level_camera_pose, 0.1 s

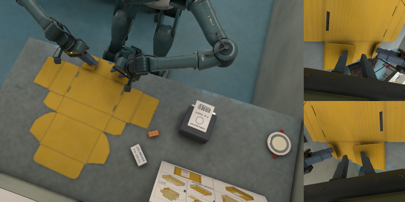R -263 1039 535, 57 79 -24, -73 61 30, 31. L -152 1040 487, -57 79 23, -73 -61 31, 32. Base. Camera 1080, 0 95 32, 100 0 0
R434760384557579476427561530031 L462760372443579523427439531032 B500500500

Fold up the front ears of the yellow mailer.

R435762384557579476427561530050 L461762372443579523427439531050
